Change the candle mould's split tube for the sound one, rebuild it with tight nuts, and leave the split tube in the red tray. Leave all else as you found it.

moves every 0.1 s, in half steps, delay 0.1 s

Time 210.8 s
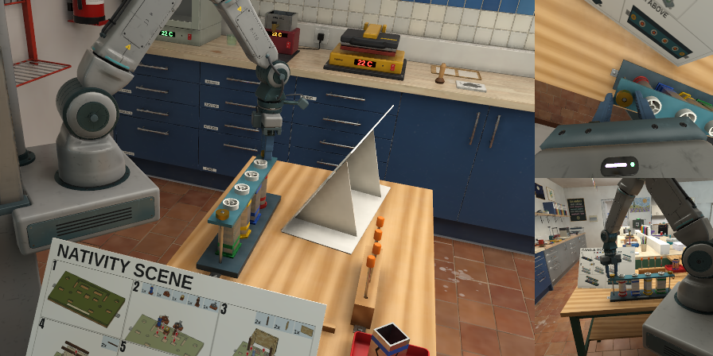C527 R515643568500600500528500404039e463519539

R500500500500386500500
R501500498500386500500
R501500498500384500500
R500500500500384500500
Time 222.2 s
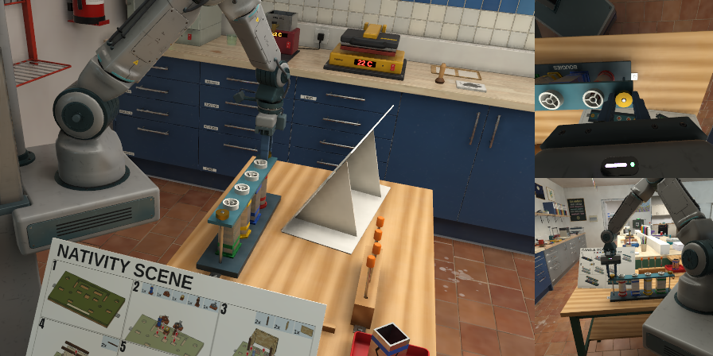C527 R515643568500600500542500591028e475523519

R501500498500616500500
R501500498500616500500
R501500498500616500500
R501500498500616500500
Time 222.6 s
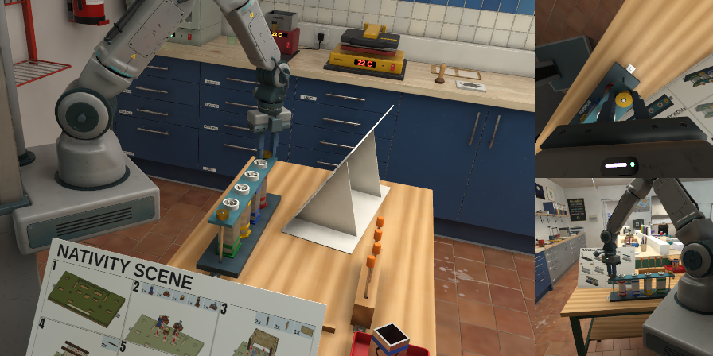C527 R515644568500600500596500528028e471521526

R499500498500616500500
R499500498500616500500
R499500498500614500500
R499500498500614500500
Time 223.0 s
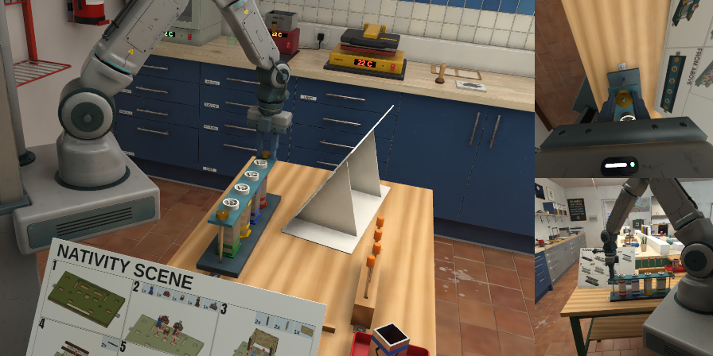C527 R515644568500600500584500446028e467519533

R499500498500616500500
R499500498499616502500
R497500497499616502500
R496500499500614500500
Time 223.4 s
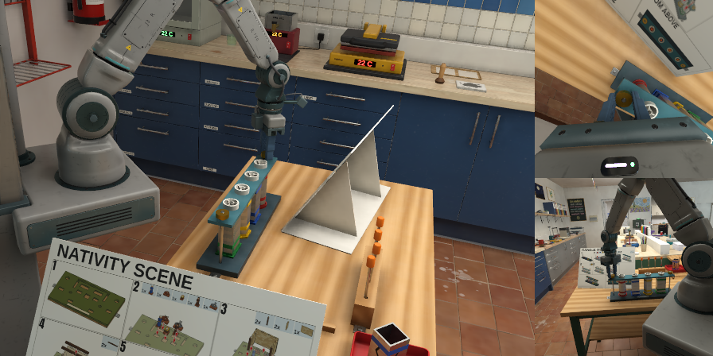C527 R515644568500600500525500403028e464519538

R496500499500614500500
R496500499502616501500
R498500499501616502500
R498500499501614502500
